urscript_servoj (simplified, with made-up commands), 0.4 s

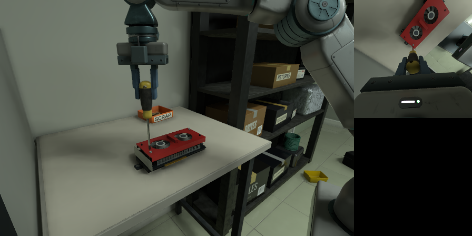R joints -9 32 31 58 -16 94 -87, 573 247 225, -1 0 -100, -84 -54 1, 31. Torso joints 341. Base. Camera 228 559 332, 58 -74 -35, -78 -62 0
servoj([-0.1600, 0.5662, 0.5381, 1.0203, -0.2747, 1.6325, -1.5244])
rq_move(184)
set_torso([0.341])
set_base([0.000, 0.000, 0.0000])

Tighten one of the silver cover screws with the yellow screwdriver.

servoj([-0.0782, 0.5982, 0.7080, 1.0189, -0.3702, 1.6541, -2.3633])
rq_move(255)
set_base([0.000, 0.000, -0.0001])
